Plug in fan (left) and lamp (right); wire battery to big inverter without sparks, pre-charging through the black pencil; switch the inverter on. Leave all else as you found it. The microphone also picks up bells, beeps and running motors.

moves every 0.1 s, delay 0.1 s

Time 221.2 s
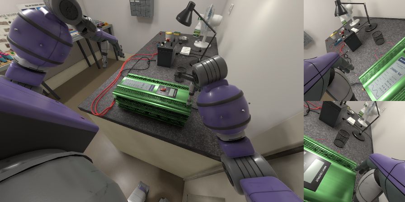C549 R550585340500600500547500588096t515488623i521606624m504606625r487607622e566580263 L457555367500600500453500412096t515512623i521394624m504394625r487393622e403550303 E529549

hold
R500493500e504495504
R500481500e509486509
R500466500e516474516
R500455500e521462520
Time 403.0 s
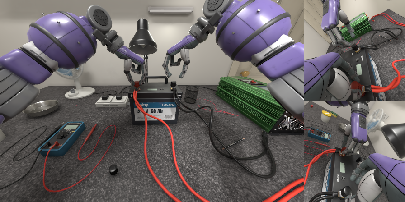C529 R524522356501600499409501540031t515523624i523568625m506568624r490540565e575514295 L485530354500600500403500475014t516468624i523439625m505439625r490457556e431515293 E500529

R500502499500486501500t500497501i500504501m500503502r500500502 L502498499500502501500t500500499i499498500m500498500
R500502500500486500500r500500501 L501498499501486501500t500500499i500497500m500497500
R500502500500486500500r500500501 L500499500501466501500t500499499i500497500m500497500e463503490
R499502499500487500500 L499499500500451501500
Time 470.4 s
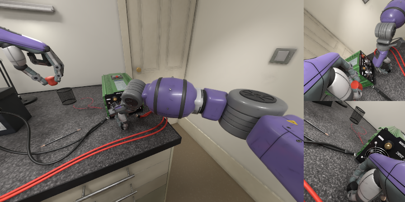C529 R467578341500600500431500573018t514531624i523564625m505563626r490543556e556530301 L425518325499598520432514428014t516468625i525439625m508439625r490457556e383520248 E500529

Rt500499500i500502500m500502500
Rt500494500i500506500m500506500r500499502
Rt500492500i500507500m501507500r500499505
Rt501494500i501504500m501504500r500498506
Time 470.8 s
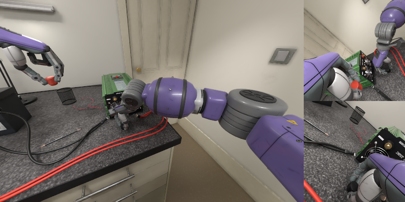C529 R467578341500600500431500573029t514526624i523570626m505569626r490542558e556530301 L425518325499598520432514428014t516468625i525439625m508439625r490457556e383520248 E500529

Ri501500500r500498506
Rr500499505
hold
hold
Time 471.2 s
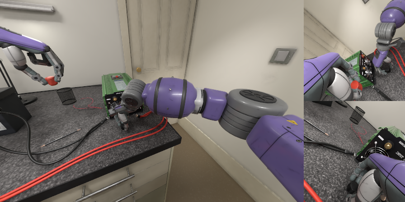C529 R467578341500600500432500573032t515523624i524570626m506570626r490540565e556530301 L425518325499598520432514428014t516468625i525439625m508439625r490457556e383520248 E500529

Rr500500501
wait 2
R500488500
R502477501500501501500t500503500i500497500m500497500
R508476506500506503500t500505500i500495500m500495500
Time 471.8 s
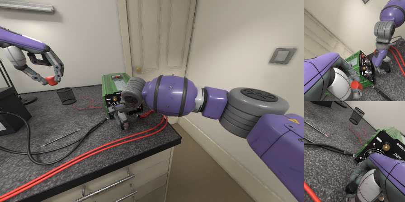C529 R467575341500600500432500573032t515523624i524570626m506570626r490540566e556530301 L425518325499598520432514428014t516468625i525439625m508439625r490457556e383520247 E500529

R516483512501511505500t500501500i500499500m500499500
R520491516501514507500t501509498i499495499m500496498r500500499e519496497
R522499517501515508500t500501500i500499500m500499500r500500501
R522503517501515508500t500506499i499496499m500496499r500500499
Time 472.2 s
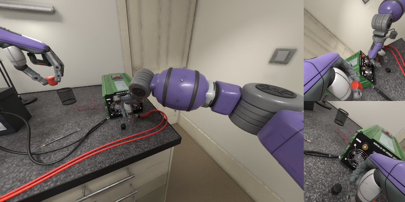C529 R474569347492600502445494583021t516530624i523565625m506566625r490540566e562527300 L425518325499598520432514428014t516468625i525439625m508439625r490457556e383520248 E500529

R523503517501516508500t501514496i499492498m500492498r500500497
R522502517502516507500t500498500i500501500m500501500r500501500
R522502517502516507500t499494502m500503501r500500501
R520503516501514507500r500500502
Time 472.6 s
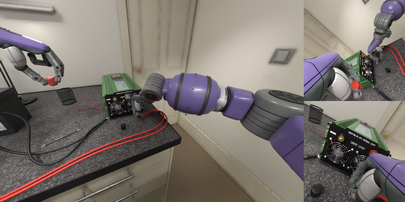C529 R483570354481598507467487593013t516535622i523562624m506563624r490541565e569530299 L425518325499598520432514428014t516468625i525439625m508439625r490457556e383520248 E500529

R518502514501513506500
R515502511501511505500t500499500
R511501508501508504500
R506501504
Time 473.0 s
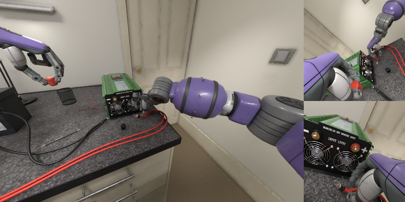C529 R490571360474596512485484598022t515529624i523565625m506565625r490540566e574533297 L425518325499598520432514428014t516468625i525439625m508439625r490457556e383520247 E500529

hold
R500500500500500500500
hold
R499500500t500501500i500499500m500499500
R497502500t501505499e498497501
R494505501t500501500
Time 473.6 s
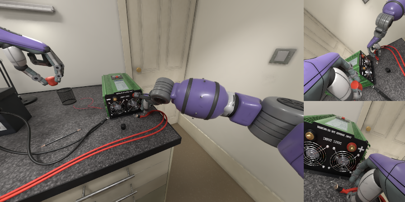C529 R490571361473596513487483598021t515529624i523565625m506565625r490540566e575534297 L425518325499598520432514428014t516468625i525439625m508439625r490457556e383520247 E500529

R491509501
R490511502
R493514502
R495515502
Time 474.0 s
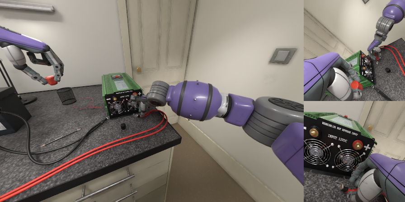C529 R487574361473596513487483598020t515530624i523564625m506564625r490540566e572534298 L425517325499598520432514428014t516468625i525439625m508439625r490457556e383520248 E500529

R496513502
R497508501
R499505500
hold
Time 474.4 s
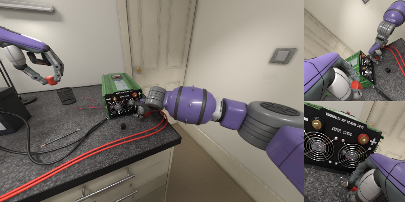C529 R485579362473596513487483598020t515530624i523564625m506564625r490540566e570537298 L425518325499598520432514428014t516468625i525439625m508439625r490457556e383520248 E500529

Rt500502500i500498500m500498500
Rt500504500i500496500m500496500
Rm500496500
R500501500t500504500i500496500m500495500
Rt500504500i500496500m500495500
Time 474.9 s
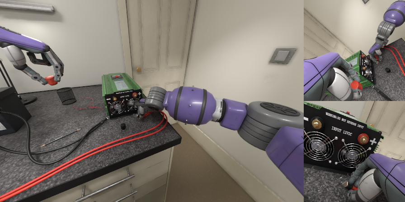C529 R485579362473596513487483598013t515534624i523561625m506562625r490540566e570537298 L425518325499598520432514428014t516468625i525439625m508439625r490457556e383520248 E500529

Ri500496500m500495500
Rt500504500i500496500m500499499
Rt500499500i500495500m500500499
Rt500507498i499497499m500494498
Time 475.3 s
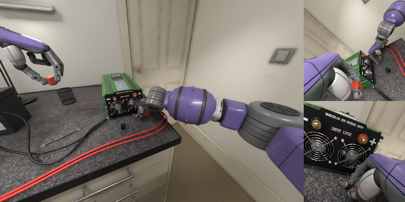C529 R485579362473596513487483598008t515536625i524557626m506561626r490540566e570537298 L425518325499598520432514428014t516468625i525439625m508439625r490457556e383520248 E500529

Rt502519493i498491496m499488496r500500497
Rt503530486i497487493m499483492
Rt504531485i497485493m499483492r500500497
Rr500500497
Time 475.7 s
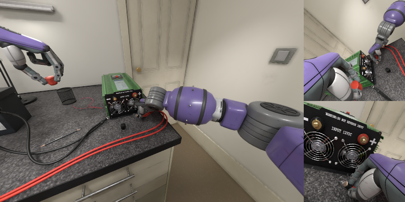C529 R485579362473596513487483598006t516538624i524557625m506559626r490540564e570537298 L425518325499598520432514428014t516468625i525439625m508439625r490457556e383520248 E500529

hold
Rr500500497
Rr500501497
hold
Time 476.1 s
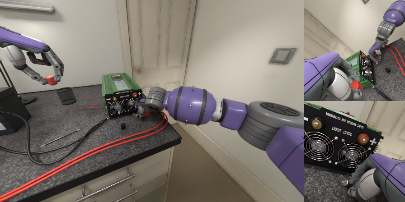C529 R485579362473596513487483598005t516538624i524557625m507559625r490540560e570537298 L425518325499598520432514428014t516468625i525439625m508439625r490457556e383520248 E500529

Rr500501497
Rr500501498
hold
Rr500501499
L501500500500501501500
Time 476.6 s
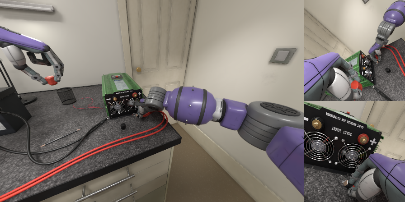C529 R485579362474596513487483598005t516538624i524557625m507559625r490542557e570537298 L425518325499598520432514428014t516468625i525439625m508439625r490457556e383520248 E500529

R500498500m498484492 L503503501501504505500
R500495500 L507507503503507510500
R500492500500501500500m499484492 L512511505504511516500
R500490500 L515514505505514521500
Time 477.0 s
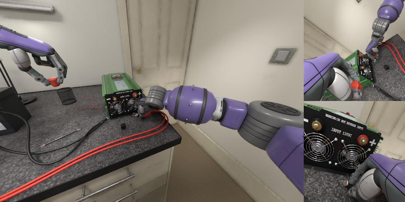C529 R485578362474596513487483598004t514538624i523557625m504558625r490543556e570537298 L426519326491597523425509434014t516468625i525439625m508439625r490457556e384519249 E500529

R500488500 L515515505505515523500
R500486500t504527488i497485494m501486493e500490500 L515516505505516523500
R502484500499503501500e500489500 L515516505505516522500
R505484501499507502500t504530485i497484493m500484491e501490500 L515516505506515522500
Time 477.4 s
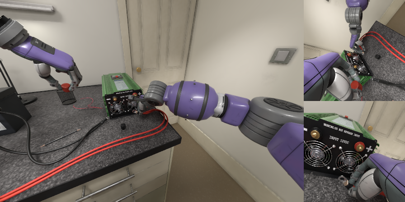C529 R486572362473595513489484598004t516539624i523558625m507558626r490543556e570534299 L432527329464586536413482455014t516468625i525439625m508439625r490457556e387518256 E500529

R508481501498511503500i497483493 L515516505506515522500
R510476501497514504500 L514516505505516522500e507498511
R509472503497515504500 L514516505505516522500e507496510
R506474506497513504500m495483491 L513516505505515522500
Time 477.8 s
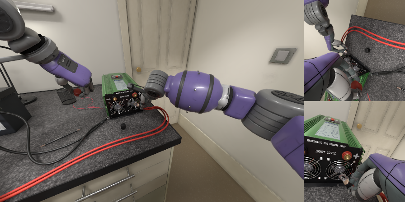C529 R489564363471595515506487599004t517539624i523558626m510558626r490543556e570530298 L437532332449570551414459470014t516468625i525439625m508439625r490457556e389518260 E500529

R500483508498509502500 L513517505505515522500
R495490509499504501500 L513518505505516522500
L513518505506516522500
L513517505506516522500
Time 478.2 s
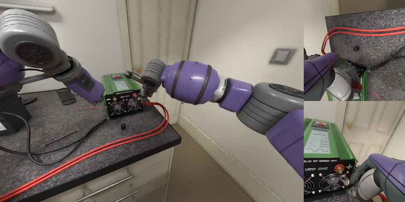C529 R488557366469594515517490598004t514539623i523557625m505559626r490543556e566526299 L442539335443548567426434485014t516468625i525439625m508439625r490457556e393518265 E500529

R500500500 L512516504505515523500
L512516505505515522500
L511517505505515522500e508501509
L511517505505515522500
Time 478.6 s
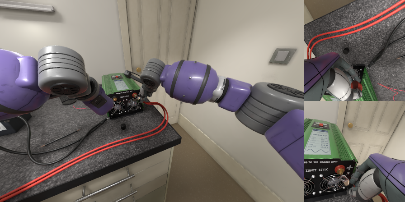C529 R488557366469594515517489598004t514539623i522557625m505559626r490543556e566526299 L448545338450521584453412494014t516468625i525439625m508439625r490457556e397519271 E500529

L511517505506516523500
L511516506506516522500
L515517507505516522500
L522516509504514520500
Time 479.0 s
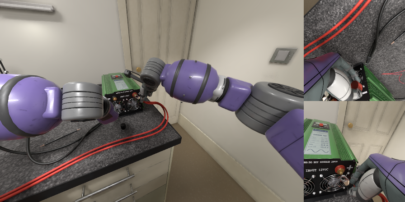C529 R488557366469594515517489598004t514539623i522557625m505559626r490543556e566526299 L454551341468500595484401494014t516468625i525439625m508439625r490457556e400521275 E500529

L534513513503510514500
L543509516502505507500e540499531
L544506515t502469487i497513495m498516493
L541505513
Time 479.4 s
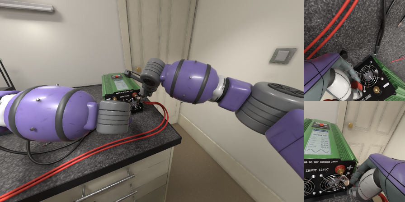C529 R488557366469594515517489598004t514539623i522557625m505559626r490543556e566526299 L469555347477493597497400492014t516468625i525439625m508439625r490457556e410522283 E500529

L533504510500500500500
L525502507
L513500504
hold
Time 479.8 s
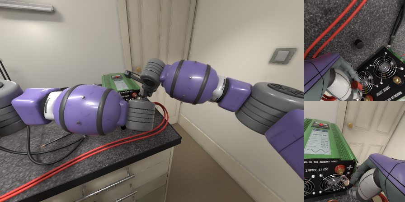C529 R488557366469594515517489598004t514539623i522557625m505559626r490543556e566526299 L482557351477493597497400492014t516468625i524439625m507439626r490457556e425523292 E500529

hold
hold
hold
R499500502500501499500
R498500504
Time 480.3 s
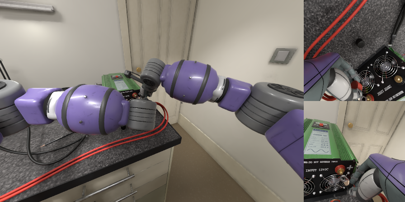C529 R488557366469594515517489598004t514539623i522557625m505559626r490543556e566526299 L482557351477493597497400492014t516468625i524439625m507439626r490457556e425523292 E500529

R496501504501501499500
R496501504501502499500
R497501504501502499500
R498500504
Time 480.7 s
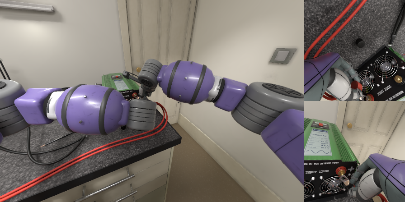C529 R487558368471594517518488598004t514539623i522557625m505559626r490543556e563526300 L482557351477493597497400492014t516468625i524439625m507439626r490457556e425523292 E500529

R499500503
R499500502
R500500501
R500499501
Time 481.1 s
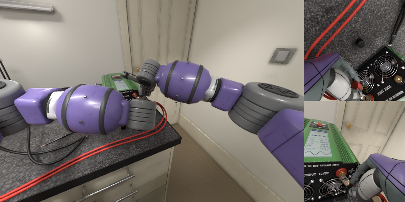C529 R486558369471594518519488597004t514539623i522557625m505559626r490543556e562526300 L482557351477493597497400492014t516468625i524439625m507439626r490457556e425523292 E500529

hold
R500498501
R499499501
hold
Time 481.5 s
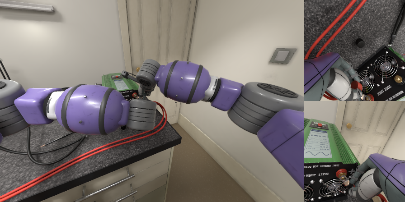C529 R486558370471594518519488597004t514539623i522557625m505559626r490543556e561526300 L482557351477493597497400492014t516468625i524439625m507439626r490457556e425523292 E500529

R499500500
R500500501
hold
R499500501
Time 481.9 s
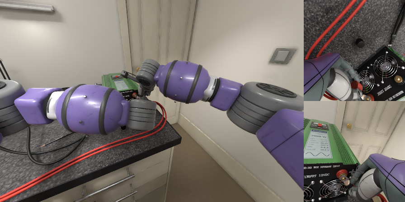C529 R486558370471594518519488597004t514539623i522557625m505559626r490543556e561526300 L482557351477493597497400492014t516468625i524439625m507439626r490457556e425523292 E500529

R499500501
hold
hold
L500499507
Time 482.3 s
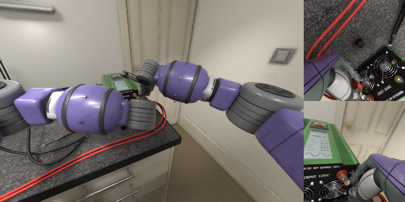C529 R486558370471594518519488597004t514539623i522557625m505559626r490543556e560526300 L482557351477493597497400492014t516468625i524439625m507439626r490457556e425523292 E500529

L500498515
L500496522
L499495526
L499495522
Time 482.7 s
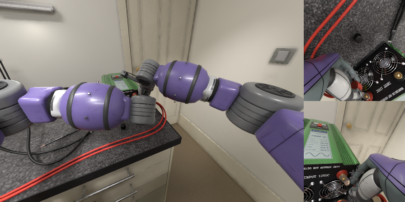C529 R486558370471594518519488597004t514539623i522557625m505559626r490543556e560526300 L482556357477493597497400492014t516468625i524439625m507439626r490457556e426523292 E500529

L500496515
L500498508
L500499503
hold
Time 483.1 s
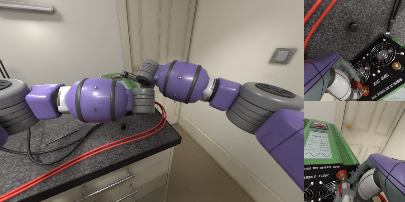C529 R486558371471594518519487597004t514539623i523557625m505559626r490543556e560526300 L481554364477493597497400492014t516468625i524439625m507439626r490457556e427523293 E500529

hold
L500500501
L499500503
L499500503
hold
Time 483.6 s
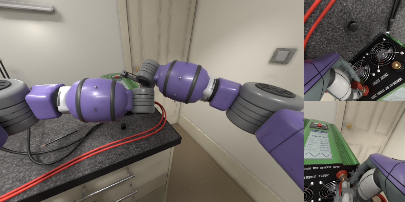C529 R486558371471594518519488597004t514539623i523557625m505559626r490543556e560526300 L481554365477493597497400492014t516468625i524439625m507439626r490457556e427523293 E500529

hold
L500500501
hold
L500500501
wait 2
R500500499t504527488i498485494m500484492r500500501
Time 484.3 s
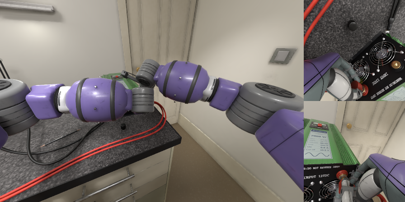C529 R486558371471594518519488597004t514539623i523557625m505559626r490543556e560526300 L481554365477493597497400492014t516468625i524439625m507439626r490457556e427523293 E500529

R501500498t503515494i499491497m500491495r500499504 L499500502
R502499497t501500500i501499499m501498498r500500507
R503499497t501495501i501502500m500501499r500498509 Lt501469487m498515493
R504497498t500494501
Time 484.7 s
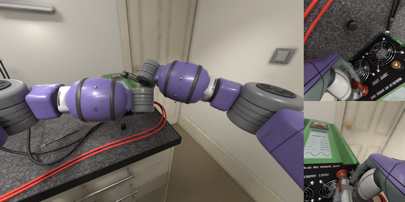C529 R486558370471594518519487597007t515539624i524560626m506560626r490542563e561526300 L481555365478493597497400493014t516468625i524439625m507439625r490457556e427523293 E500529

R506496500t500493501m500499499
R508494502t500494501 Lt501468486i498510496
R511493503t500498500
R516491505t500501500 L500500501
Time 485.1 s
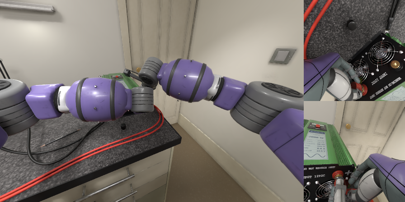C529 R489556370471594518519488597013t515532625i524560626m506559625r490540566e563526300 L480554366477493597497400492013t516469625i524441624m506439625r490457556e427523293 E500529

R520490506500499500500t500499500i500503500m500503500 L500500502
R518493506501496499500t500493500i500508500m500509500e515495496
R515497505502493497500t500492500i500509500m500509500
R516499505503488494500 L500501502
